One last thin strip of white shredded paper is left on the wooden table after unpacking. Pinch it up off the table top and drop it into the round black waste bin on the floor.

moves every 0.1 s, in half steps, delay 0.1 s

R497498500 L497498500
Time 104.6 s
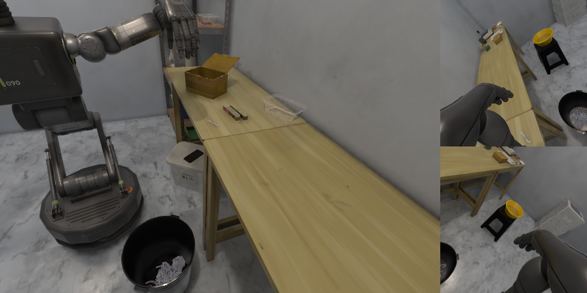C537 R389546338500600500549500413096t515488623i521606624m504606625r487607622l472604602e304517333 L468536411500600500451500587096t515512623i521394624m504394625r487393622l472396602e443524500

Lm500502500
Li498500500m500519499r500511501l500502501
L496496501i496500500m500544485r500542494l502524507
Li495500500m501555462r502564467l506554496
Lm502542456r503552448l507562468
Li498500500m502519468r502525456l504538454
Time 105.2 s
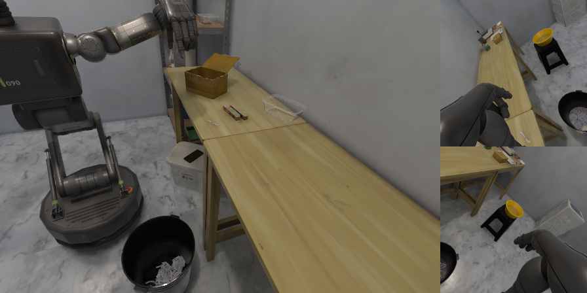C537 R389547338500600500549500413096t515488623i521606624m504606625r487607622l472604602e304517333 L468536411500600500451500587076t515512623i517395624m505447600r488449604l476436606e443524500

Lm501504487l502512462
Lm501501494r500500495l500500484
Lm500500495r500499495l501500494
L500500503500498500500
L510510507501492501500
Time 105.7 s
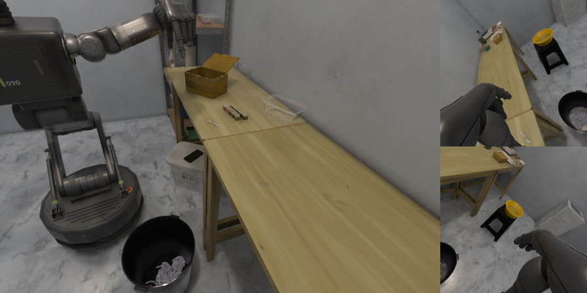C537 R388547338500600500549500413096t515488623i521606624m504606625r487607622l472604602e304517333 L468536411500600500451500587072t515512623i516395624m506456575r490460567l479461560e443524500

L524526516501480504500
L539546526503466509500
L549566531505454511500
L555582528507446510500
L553590521508442509500e524578482
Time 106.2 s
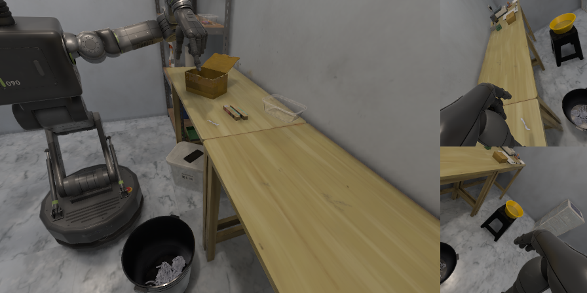C537 R389547338500600500549500413096t515488623i521606624m504606625r487607622l472604602e304517333 L477547416493600502430494571072t515512623i516395624m506456574r490460567l479461559e445532500

R496498501 L548594507508440506500e527580471
L538588491507440502500
L529576478504444496500e525566454
L519558468502450490500e519542451
L512538466502456487500e516528454
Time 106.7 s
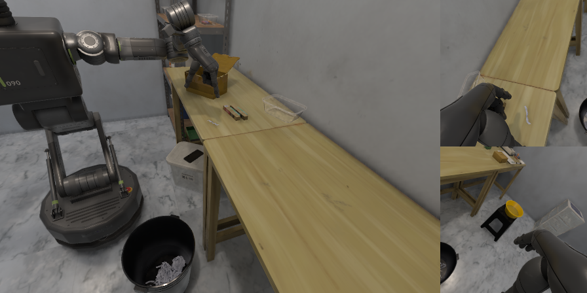C537 R389547338499600500549500413096t515488623i521606624m504606625r487607622l472604602e304517333 L488570414490600501403490524072t515512623i516394624m506456574r490460567l479461559e452553489

L505526465500468486500e517530448
L503512472500478489500e511520465
L499504482499486493500
L497498494
hold
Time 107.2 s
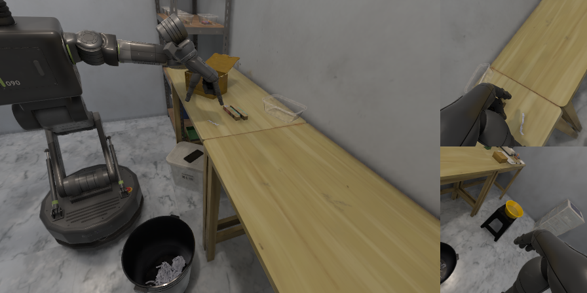C537 R388547338500600500549500413096t515488623i521606624m504606625r487607622l472604602e304517333 L490574408498600499400498506072t515512623i516394624m506456574r490460567l479461559e455558481

hold
L497498500
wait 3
L496494501
L494494503
hold
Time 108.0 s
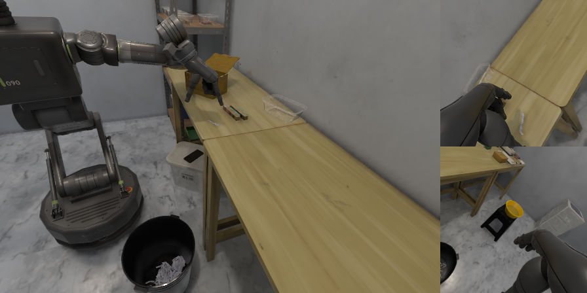C537 R388547338500600500549500413096t515488623i521606624m504606625r487607622l472604602e304517333 L489574408498600499400498506072t515512623i516394624m506456574r490460567l479461559e455558481

hold
hold
L501500501501492499500t500495501i500505501
L504506504501482499500t500489501i500511501
L507512507500472500500t500488501i500511501
L510516510499466499500t500489500i500512496
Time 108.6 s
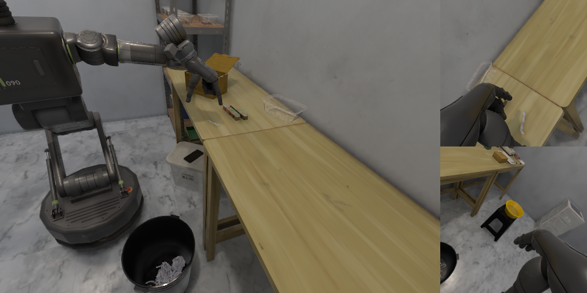C537 R388547338500600500549500413096t515488623i521606624m504606625r487607622l472604602e304517333 L490575408498600500400498500064t515507624i516400625m506456574r490460567l479461559e455559480

L513522510500464497500t500490494i500513487
L515528513501462499500t500488487i500514483
L518532513500462500500t501488483i501511487e503502489
L518534513500462500500t501491487i501510494e503488494
L515532513501464499500t501489493i501503498e504478493
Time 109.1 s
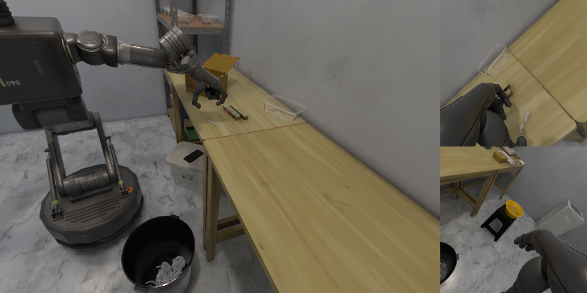C537 R388547338500600500549500413096t515488623i521606624m504606625r487607622l472604602e304517333 L495582411499600499406499466031t516486611i516424608m506456574r490460567l479461559e456560476

L511532512501464499500t500497498i501505500e504480490
L510532510501464499500t500495499e504480487
L507528507500462500500t500498500e506476480
L504522504500464500500t500497500e506470480
L501520501501464499500t500501500i500502499e506470477
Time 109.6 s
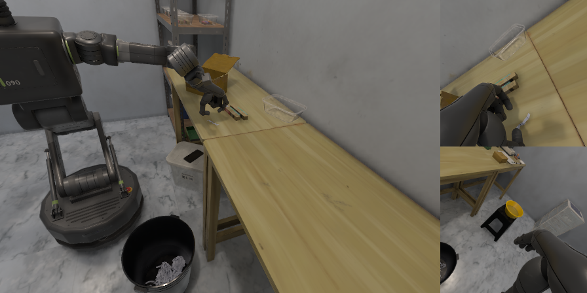C537 R388546338500600500549500413096t515488623i521606624m504606625r487607622l472604602e304517333 L498590414499600500420499440020t517478606i517430608m506456574r490460567l479461559e457556473

L500516503501464499500t500497499i500505498m500500498r500500497l500499498e505468476
L497514503501464499500t500499500i499499500m500500501r500500499l500500501e503470477
L497508503499468499500m500500501l500500501e503474477
L499504501500474500500r500500501e502480479
L499500501500486500500i500499500
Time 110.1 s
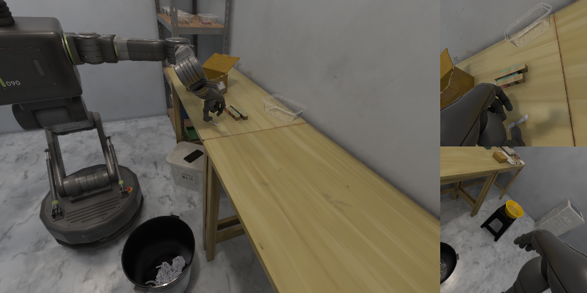C537 R388547338500600500549500413096t515488623i521606624m504606625r487607622l472604602e304517333 L498595414501600500444500417018t517476606i517430608m506456574r490460566l479461560e458547467

hold
hold
hold
L497510500t500497500i500503500
L497522500t501495500i501505500
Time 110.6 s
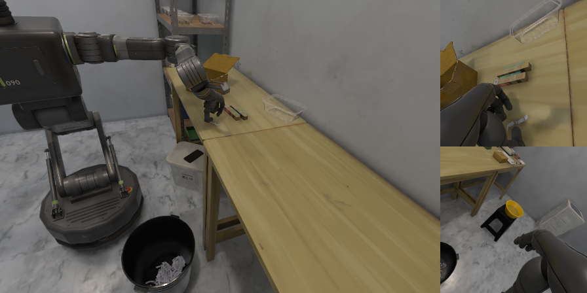C537 R388547338500600500549500413096t515488623i521606624m504606625r487607622l472604602e304517333 L498596414500600500447500415018t517476606i517430607m506456575r490460566l479461560e458547466

L499528501
L499526501i501505500
L499518501
L497512500t500499500
Lt500498500
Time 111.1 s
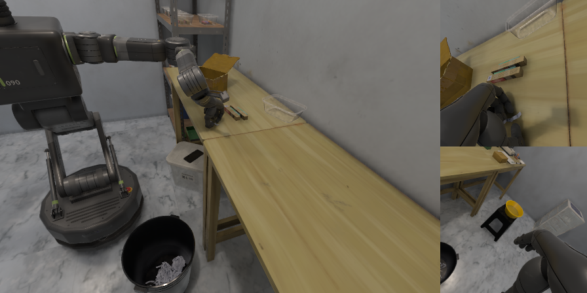C537 R388546338500600500549500413096t515488623i521606624m504606625r487607622l472604602e304516333 L498602414501600500447500415010t517471606i518436607m506456575r490460566l479461560e458549466

Lt500499499i500503499m500500499
L499504501501500501500t501491496i502511496m500500497r500499498l500500498
Lt502485493i503516492r500500497l501500497
Lt502488495i502511495m500500497
Lt500496499i499504500m500500497r500500497l501499497
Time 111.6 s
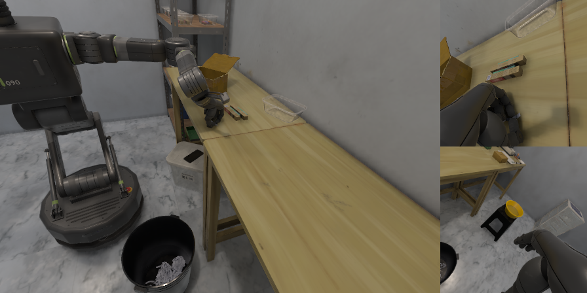C537 R389547338499600500549500413096t515488623i521606624m504606625r487607622l472604602e304517333 L499603414500600500448500415000t519461602i521447602m506456572r490460564l479461558e458549466

L496496501t499501502i498499503m500500497r500500497
Lt500503503i499498504m500500497l500500498
Lt500501502i500499503m500500497r500500497l500500498
Lt500500501i500500502m500500497l500500498
Lt500499500i500501501m500500497r500499498l500499498
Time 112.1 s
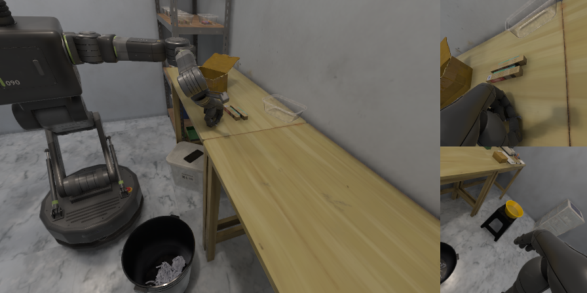C537 R388546338500600500549500413096t515488623i521606624m504606625r487607622l472604602e304517333 L498602414500600500447500415000t518462604i520447605m506456567r490460560l479460554e458549466

Lt500498500m500499498r500499498
Li500501501l500499499
Lr500499499
Li500501501r500498499
L497500500t500498500
hold
Li500501500
Li500502500
hold
L497500500
L497492500
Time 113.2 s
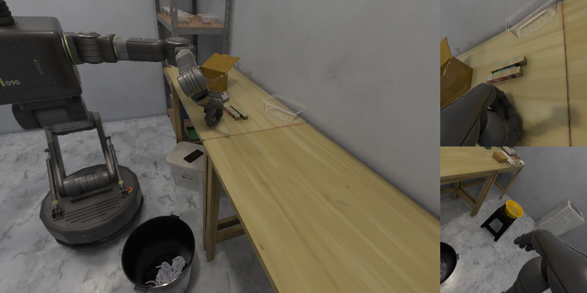C537 R388547338500600500549500413096t515488623i521606624m504606625r487607622l472604602e304517333 L498602414500600500448500415000t518461605i520449606m506455565r490457557l478459552e458549466

L497484500
L497468500t500497499
L496458501i500502499
L496454501e500480500
L499460501e499470501
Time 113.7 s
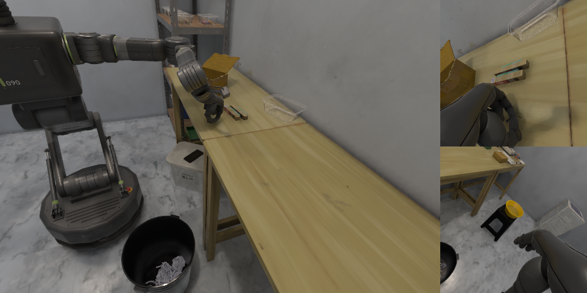C537 R388546338500600500549500413096t515488623i521606624m504606625r487607622l472604602e304517333 L498596414500600500447500415000t518461606i519449607m506455565r490457557l478459552e458547466

L499472501e499474499
Le500492497
L497496500
hold
hold
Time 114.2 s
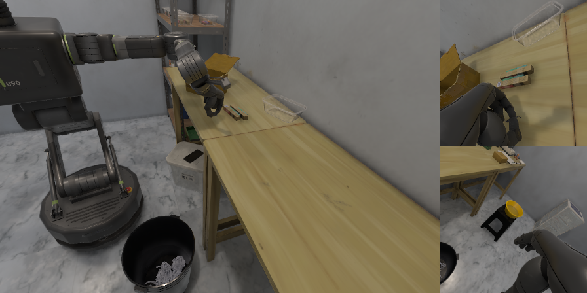C537 R388547338499600500549500413096t515488623i521606624m504606625r487607622l472604602e304517332 L498592414500600500447500415000t518461606i519449607m506455565r490457557l478459552e458544466

hold
L486496488500506500500
L474496473500514500500
R497498500 L457494455500522500500
L446492441500524500500
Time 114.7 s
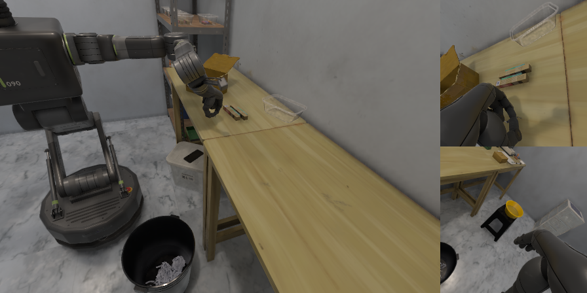C537 R388546338500600500549500413096t515488623i521606624m504606625r487607622l472604602e304517333 L496592412500600500444500417000t518461606i519449607m506455565r490457557l478459552e458544465

L435492429500526500500e501488458
L428492419500526500500e498474446
L424492415500528500500e494460439
L424494415500528500500e490454435
L424500418500526500500e484446432
